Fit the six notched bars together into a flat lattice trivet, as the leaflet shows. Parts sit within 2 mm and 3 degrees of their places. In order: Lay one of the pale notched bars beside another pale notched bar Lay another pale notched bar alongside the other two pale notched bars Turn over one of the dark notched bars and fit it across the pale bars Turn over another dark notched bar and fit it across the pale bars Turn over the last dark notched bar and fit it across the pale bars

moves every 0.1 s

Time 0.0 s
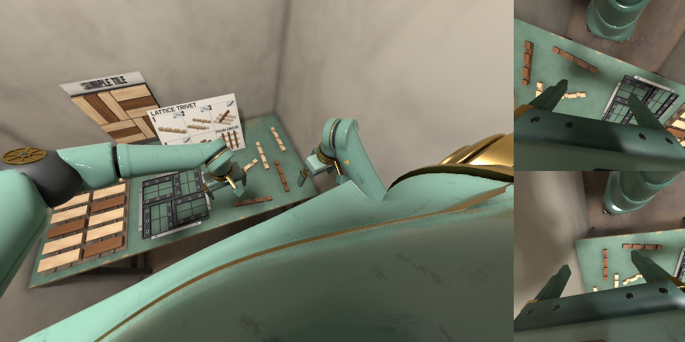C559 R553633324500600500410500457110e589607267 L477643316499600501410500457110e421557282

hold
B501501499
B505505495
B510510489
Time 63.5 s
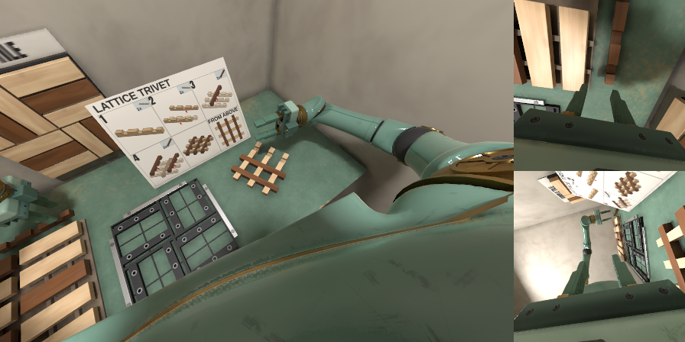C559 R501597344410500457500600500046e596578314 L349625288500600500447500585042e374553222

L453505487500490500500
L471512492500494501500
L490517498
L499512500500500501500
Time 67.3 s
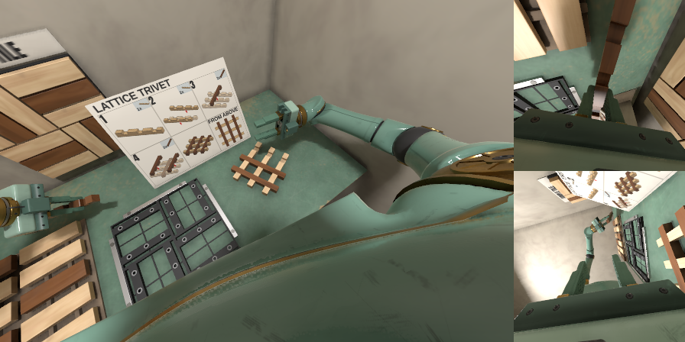C559 R501597344410500457500600500046e596579315 L377620296522586546473460587019e373554200

L553487512520516494500
L554487512520516494500
L554486512521516495500
L554486512521516495500
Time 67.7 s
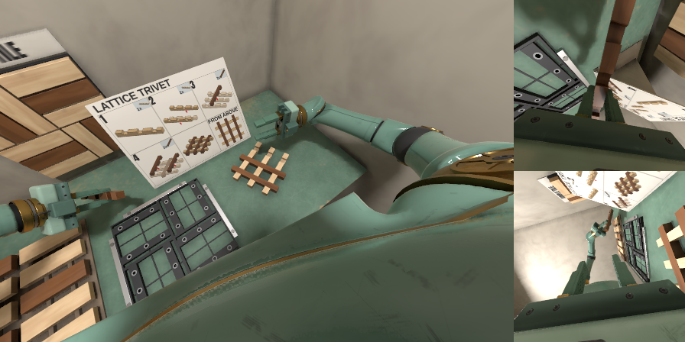C559 R501597344410500457500600500046e596579314 L400614301540568562489437577019e375557197

L554487511520516494500
L554486510520516494500
L554486509521516495500
R499499499 L554486509521516495500
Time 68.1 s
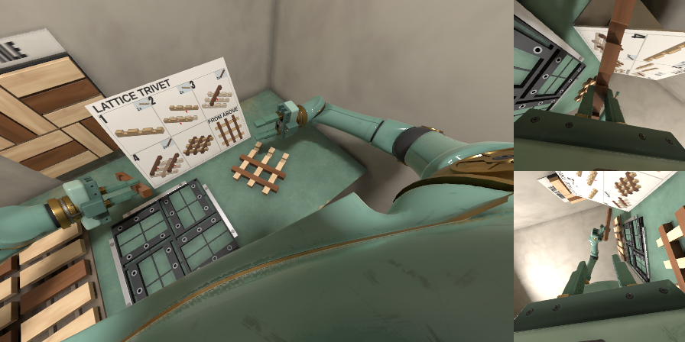C559 R501597344410500457500600500046e596579314 L423608305560544566500417556019e378566199

R491500495 L553486508520516495500
R479500490 L552486508520516495500
R464500483 L552487507519515495500
R452499477 L551487507519515495500
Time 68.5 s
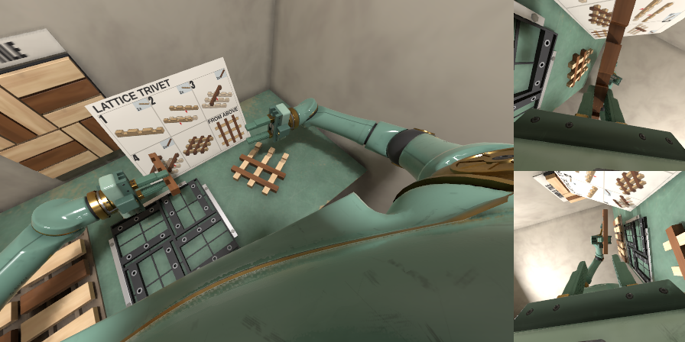C559 R492597340410500457500600500046e593581315 L446602309578521559504404528019e386581206

R447499474 L549487506519515495500
R449500474 L543488505517513496500
R459500480 L533491503513510497500
R472499486 L522494502509507498500
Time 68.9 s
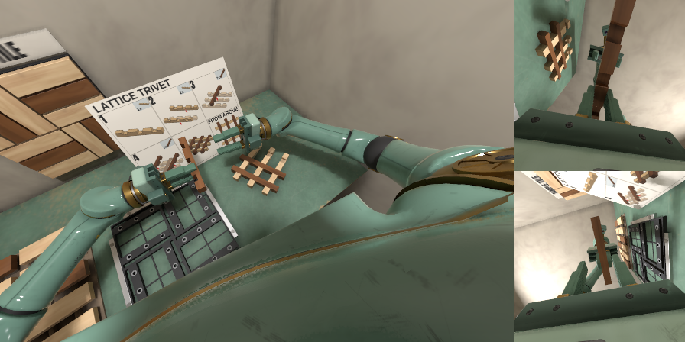C559 R471597330410500456500600500046e582587315 L465598311589502546501400503019e396592216

R487499493 L511496501
L504499500501501500500
R500500499
L500500499
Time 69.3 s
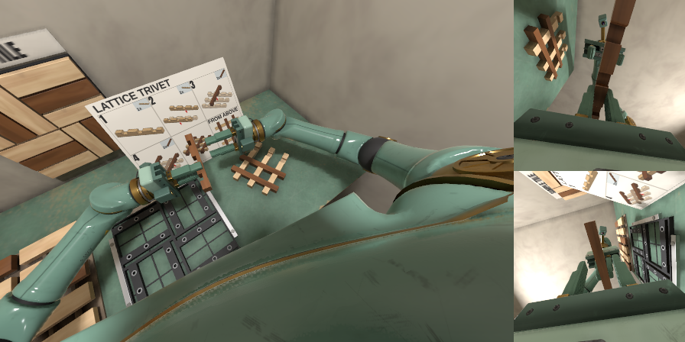C559 R468597328410500457500600500046e580588315 L468597312590500543500400500019e397593218

R499500499
R492499497501501500500
R484498495502501500500
R480498493
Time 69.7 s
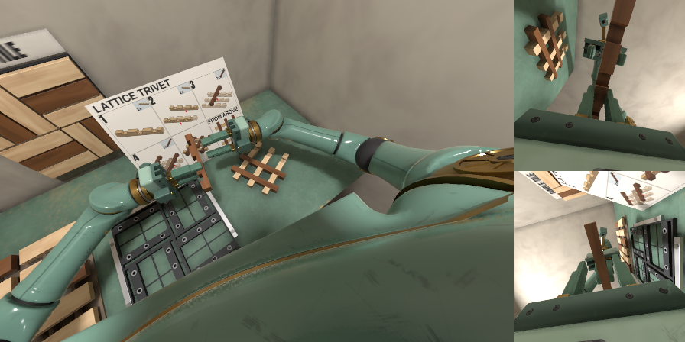C559 R464597327410500457500600501046e577589315 L468597312590500543500400500019e397593218

R481499492
R486500493
R491500495
R496499497
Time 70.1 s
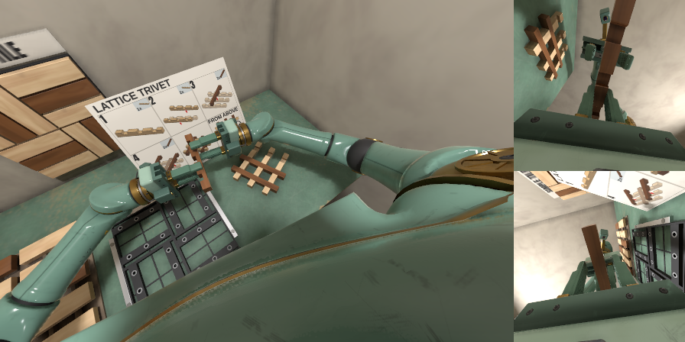C559 R458597324410501457500600501046e573590316 L468597312590500543500400500019e397593218

R499499499
hold
R500500500500500500460
R500500500500500500460
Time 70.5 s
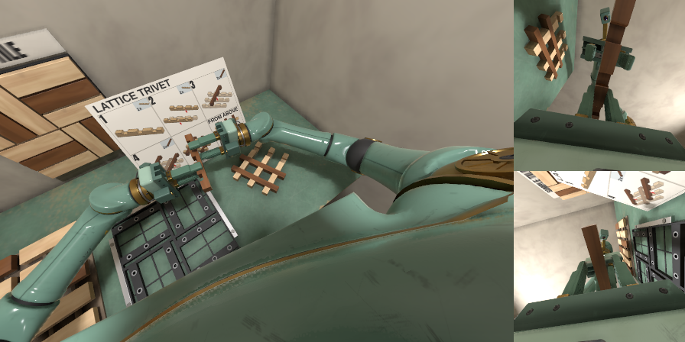C559 R458597324409501458500600501040e573590316 L468597312590500543500400500019e397593218

R500500499500500500460
hold
hold
hold
L500499500500500500527
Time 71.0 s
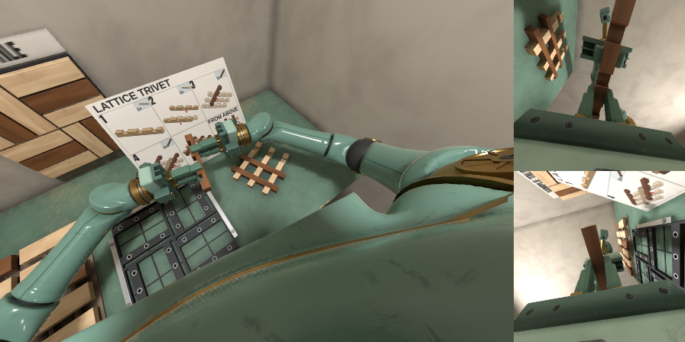C559 R458597324409501458500600501019e573590316 L468597311590500543500400500019e397593218

hold
hold
hold
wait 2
R508499504 L494500497
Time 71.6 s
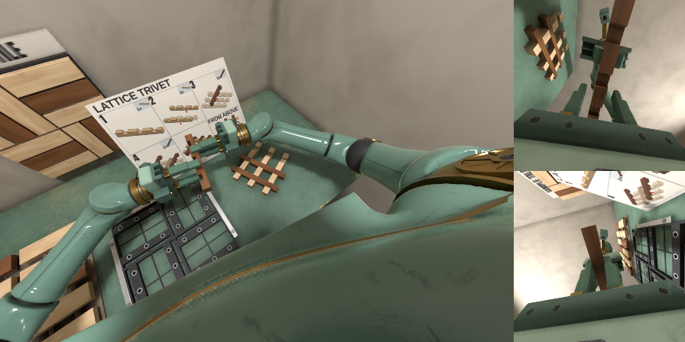C559 R458597324410501457500600501019e573590316 L467597311590500543500400500046e397593218

R517501508501500499500 L486499493
R525506511506497494500 L478499489
R529512514512494487500 L473499487
R530518516517492481500 L476499488
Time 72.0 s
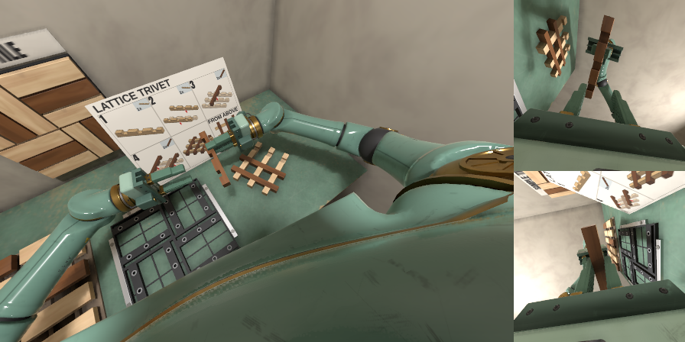C559 R469600330413518454513598514019e579584319 L457597307590500543500400500046e393590213

R529522516520490478500 L482500491
R530523518522489476500 L490499495
R532523520522490475500
R532522520522490475500
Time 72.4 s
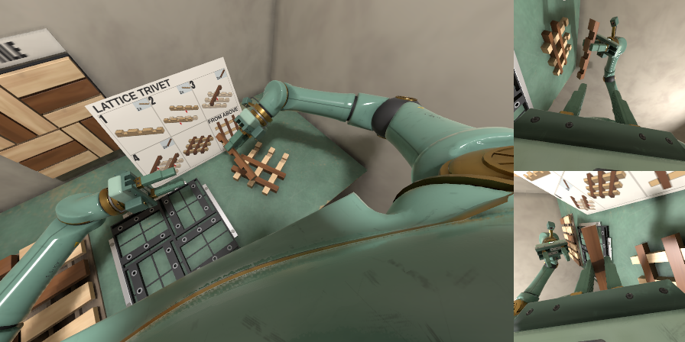C559 R482610338433560455539579547019e582569328 L454597305590500543500400500046e392589210

R532521521523490475500 L501500500
R533520522523490475500
R533520522522490475500
R533519522522489475500
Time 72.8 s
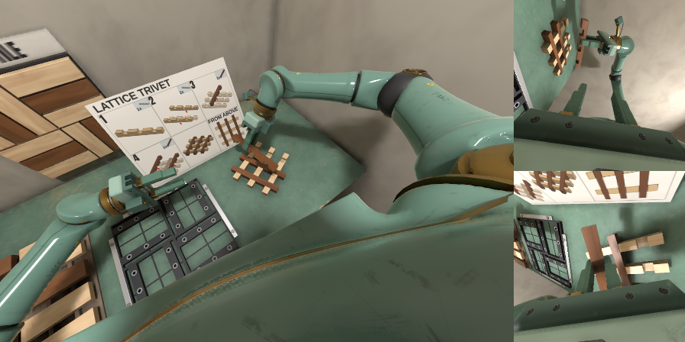C559 R495619347466590473553542574019e580558333 L454597305590500543500400500046e392589210

R533518523522489475500
R531518522521490477500
R527518519519492480500
R516520511512495487500
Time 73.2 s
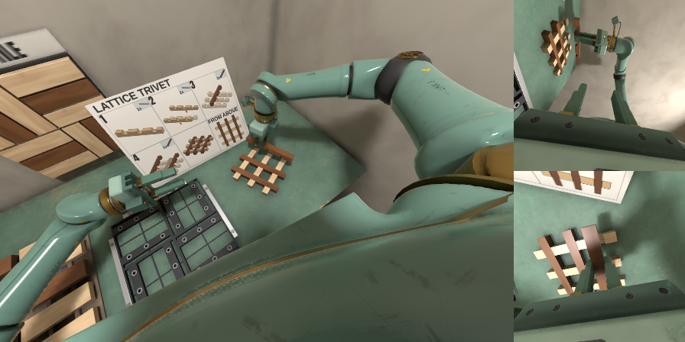C559 R508627356498600498549503587019e576552336 L454597305590500543500400500046e392589210

R506520504
R501514500501499499500
hold
hold
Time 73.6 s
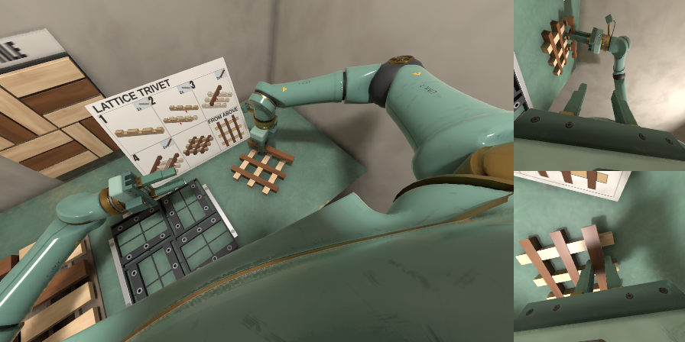C559 R508632356500600500548500588019e574554336 L454597305590500543500400500046e392589210

hold
R498502500
R497504500501499501500
R497506499
